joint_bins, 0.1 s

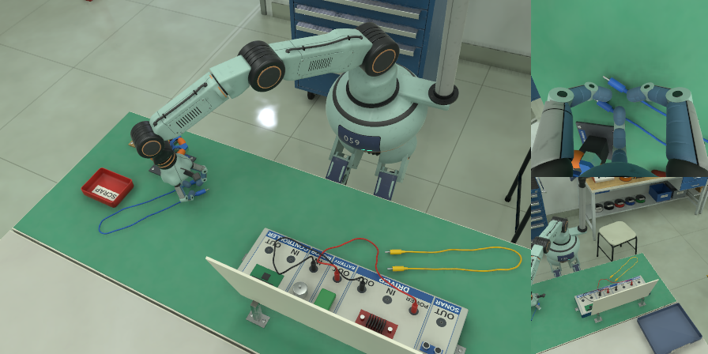R joints 34 60 44 7 86 1, 485 -334 30, -24 19 -95, 76 -57 -31, 24, tips 0 -20 133, 17 10 132, -17 10 133. Torso joints 214. Base. Camera 1199 421 1191, -54 -38 -75, -48 87 -9

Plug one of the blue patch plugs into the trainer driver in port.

127 129 131 128 125 128 43 128 128 128 128 128 128 128 128 128 128 128 128 128
